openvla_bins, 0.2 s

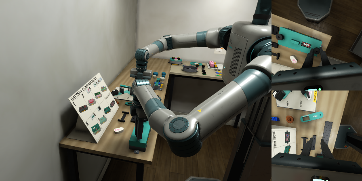R 27 23 1283, -4 90 42, 97 13 -19, 37. L 13 219 981, -4 91 42, 27 42 -87, 27. Camera 1556, 4 -90 -42

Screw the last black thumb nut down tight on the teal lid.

128 128 128 128 128 128 73 128 133 130 128 128 128 0
